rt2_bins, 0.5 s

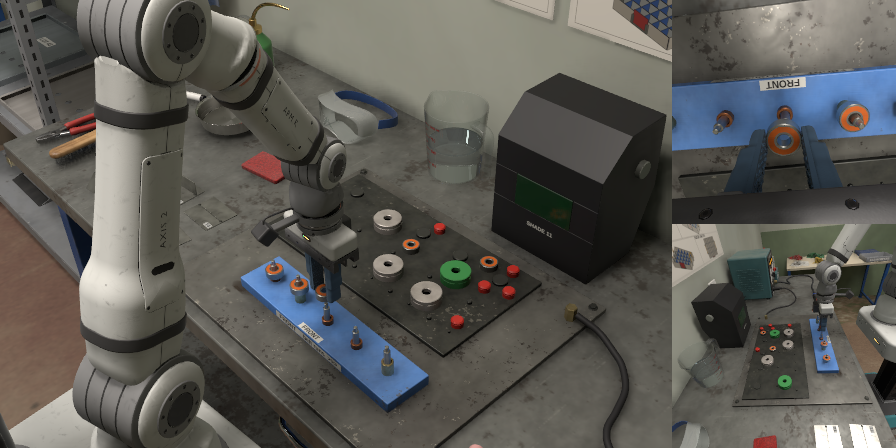R 407 65 1004, 0 0 -100, 11 99 0, 28. Base. Camera -208 -612 1823, 55 57 -61, 69 -72 -5

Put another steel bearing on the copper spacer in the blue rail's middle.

0 129 128 99 128 128 128 218 128 128 128
